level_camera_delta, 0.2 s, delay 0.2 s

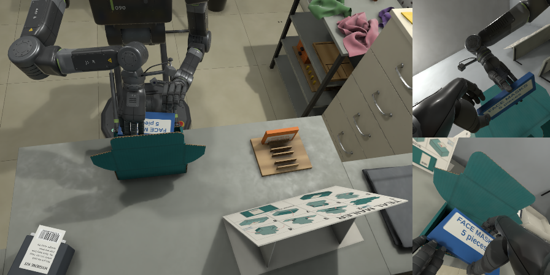R -126 847 545, 1 99 10, -3 10 -99, 79, tips 15 -1 125, 21 92 125, 4 94 125, -12 94 122, -28 91 109. L -48 846 602, -8 9 -99, 10 99 8, 30, tips 15 -24 124, 21 -69 125, 4 -70 125, -13 -70 122, -27 -71 110. Base. Camera 1800, 8 86 51, 100 -9 0

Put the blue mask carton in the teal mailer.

R510556465489483500486t500520502i500485500m500497500r500497500l500501499 L591509475531515500500t499500500i500500500m500500500r500499500l500500500 B500500500
